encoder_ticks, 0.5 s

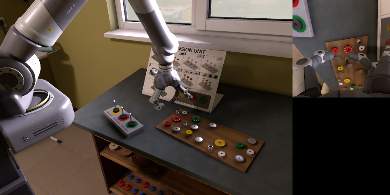R joints 27 43 20 109 -35 38 7, 567 -91 856, -1 1 -100, 99 -13 -1, 38, tips 0 -32 158, 30 125 157, 0 29 161, -30 118 163. Torso joints 801. Camera -31 -678 1406, 54 66 -51, 74 -67 -9
2354,2538,2280,3283,1648,2486,2133,38,0,-32,158,30,125,157,0,29,161,-30,118,163,801

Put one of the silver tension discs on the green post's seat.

2447,2655,2284,3042,1621,2629,1930,38,0,-31,158,30,124,157,0,29,161,-30,124,156,801
